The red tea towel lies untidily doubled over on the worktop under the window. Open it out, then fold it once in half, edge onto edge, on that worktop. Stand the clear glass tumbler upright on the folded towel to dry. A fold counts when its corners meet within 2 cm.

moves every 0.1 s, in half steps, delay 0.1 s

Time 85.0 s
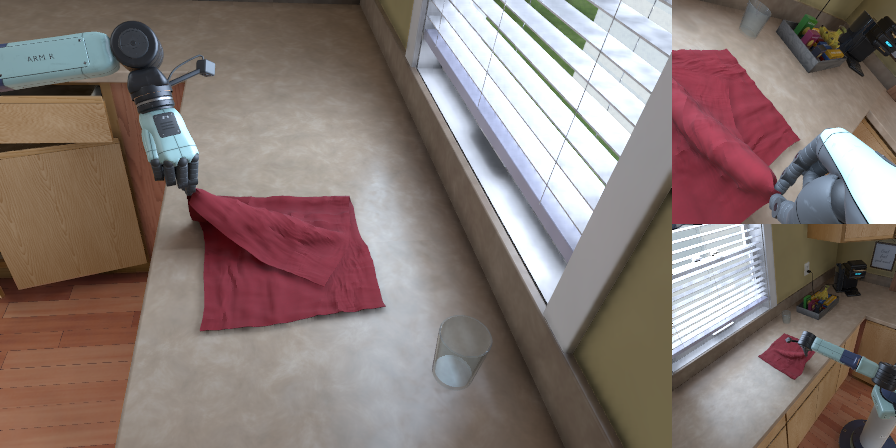C541 R447644434500600500555500416000t516540622i517554623m507545563r490543556l478542550e338603431

R476398585500446500500
R476402585500446500500
R476414585500446500500
R478452589500446500500
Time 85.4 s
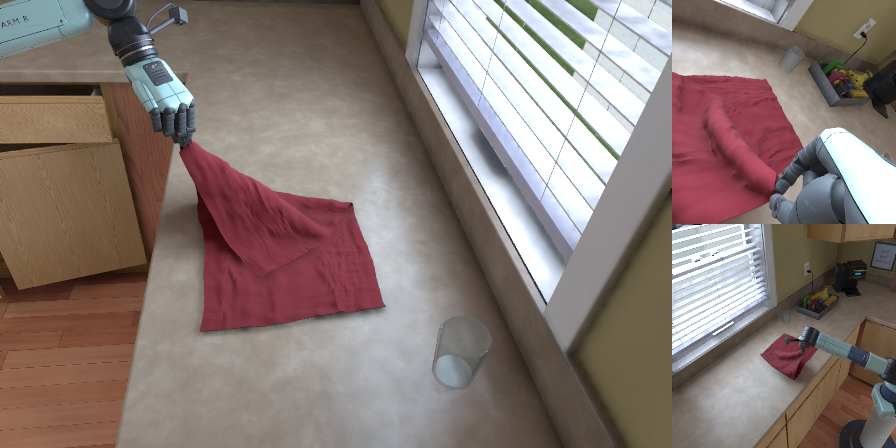C541 R444628447500600500576500435000t516540622i517554623m507545563r490543556l478542550e335597426

R478498594500448500500
R480546599500448500500e477496496
R479580601500448500500
R480598602501446498500
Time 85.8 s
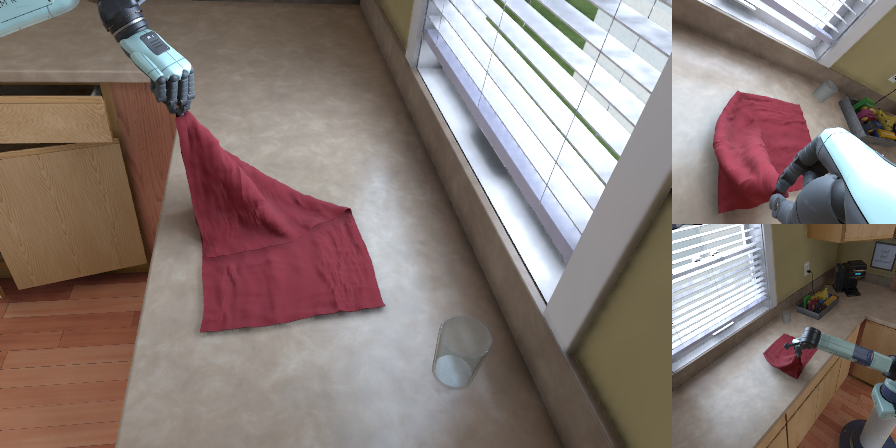C541 R440624461500600499591500460000t516540622i517554623m507545563r490543556l478542550e333595424

R478606603503446499500
R479608604503446499500
R479610604502448501500
R479612604500448500500
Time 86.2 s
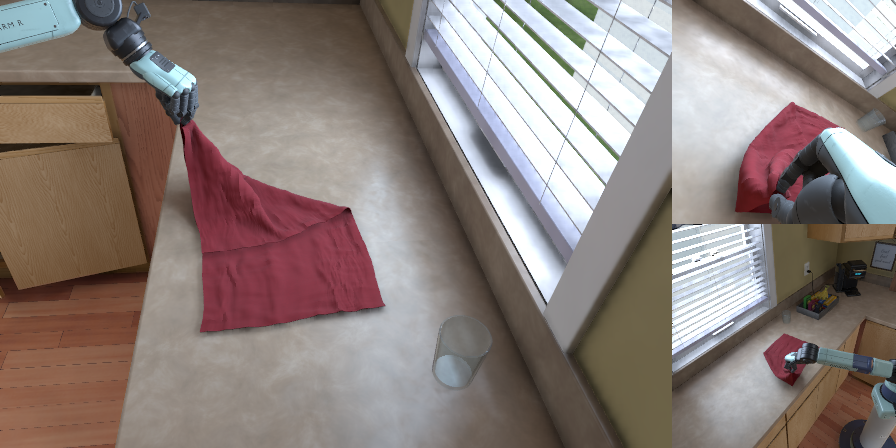C541 R437639477500600500599500488000t516540622i517554623m507545563r490543556l478542550e329597425

R480610602500448500500
R481606597501450498500
R482600591501456498500
R485586577503466499500
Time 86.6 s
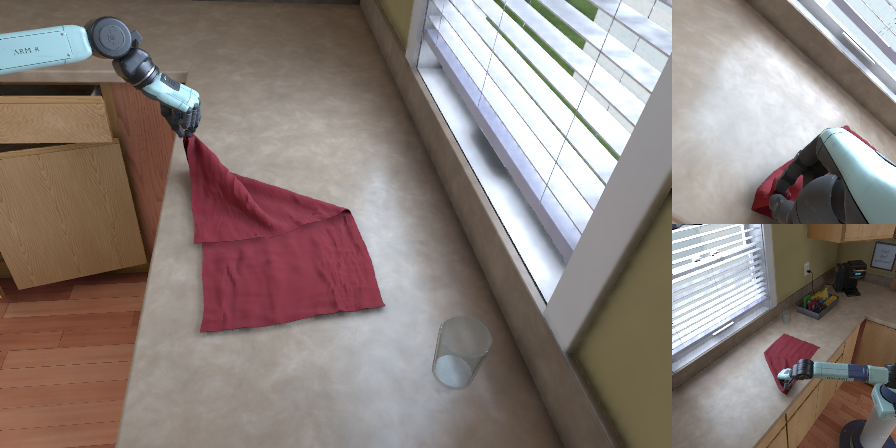C541 R434656493500600499599500516000t516540622i517554623m507545563r490543556l478542550e330601429

R490572561502476501500
R492558546502486501500
R492550537
R495532525
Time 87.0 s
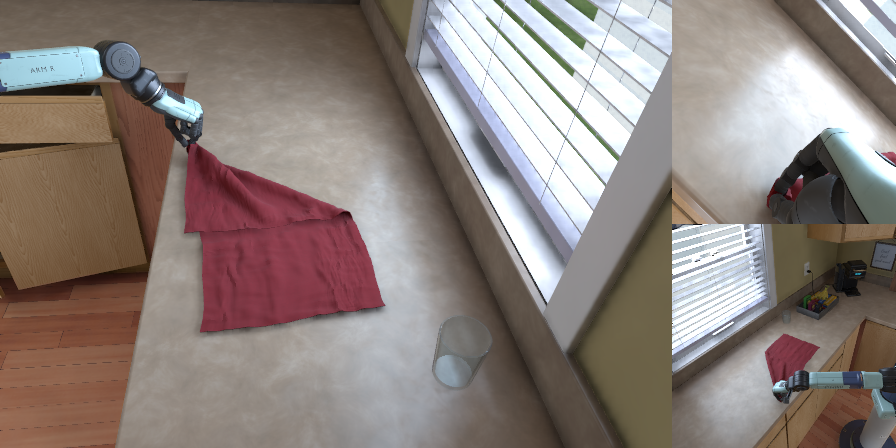C541 R432669504500600500595500531000t516540622i517554623m507545563r490543556l478542550e333605432

hold
hold
hold
R500502500
